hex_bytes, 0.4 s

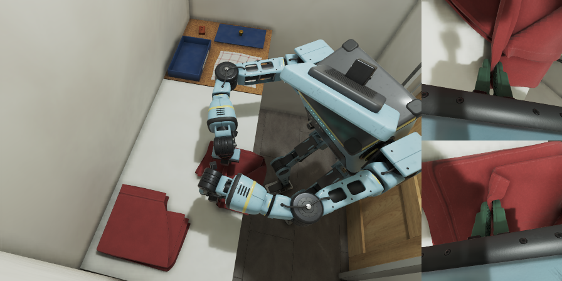R 82 1037 536, 14 97 21, 97 -9 -23, 7. L 36 1021 365, 16 98 11, 97 -13 -23, 7. Base. Camera 1059, 0 85 52, 100 0 0

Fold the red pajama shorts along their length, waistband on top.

80C7087ED800800800FCA80072F7E985B7FC810F19800800800
